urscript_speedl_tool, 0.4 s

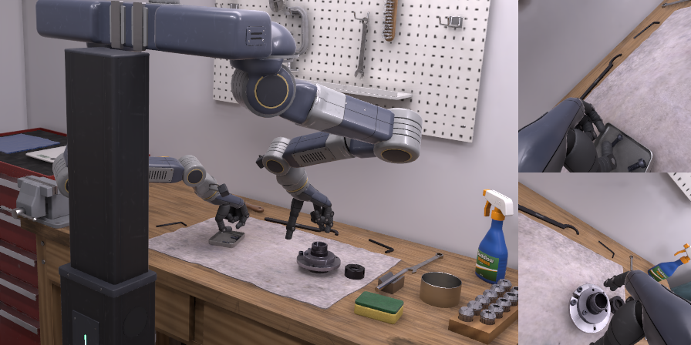R 146 566 1580, 0 100 0, 80 0 60, 96, tips 15 -12 123, 23 104 125, 6 106 125, -10 40 66, -22 39 60. L -43 649 1784, 10 99 8, -75 13 -65, 6, tips 18 -32 107, 18 -62 108, 6 -43 74, -10 -40 66, -21 -39 59. Base. Camera 677, 1 26 97, 100 -4 0

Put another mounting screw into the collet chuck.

speedl(in_tool([0.000, 0.000, 0.000, 0.00, 0.00, 0.00]), a=5) # right
rq_move(0) # right
set_thumb([0.000, 0.000, 0.000]) # right
set_index([0.000, 0.000, 0.000]) # right
set_middle([0.000, 0.000, 0.000]) # right
set_ring([0.000, 0.000, 0.000]) # right
set_little([0.000, 0.000, 0.000]) # right
speedl(in_tool([-0.004, 0.003, 0.031, -0.01, -0.02, 0.00]), a=5) # left
rq_move(240) # left
set_thumb([0.000, 0.000, 0.000]) # left
set_index([0.000, 0.000, 0.000]) # left
set_middle([0.000, 0.000, 0.000]) # left
set_ring([0.000, 0.000, 0.000]) # left
set_little([0.000, 0.000, 0.000]) # left
set_base([0.000, 0.000, 0.000])
